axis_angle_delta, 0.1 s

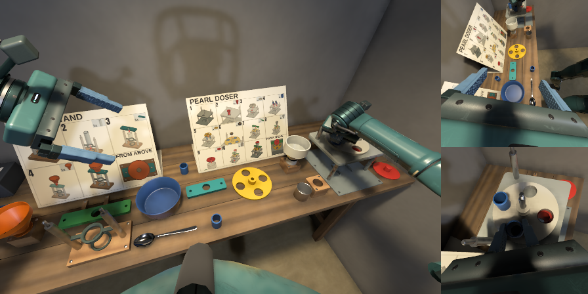R 594 -507 148, 42 -49 -76, -77 -64 -1, 32. L 407 172 372, 27 -69 -67, -95 -6 -32, 110. Base. Camera 112 -8 578, 74 -7 -67, -10 -99 0

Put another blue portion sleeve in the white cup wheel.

right position: 0.0 0.0 0.0; gripper: 4.5
left position: 0.0 0.0 0.0
base: 0.0 0.0 0.0
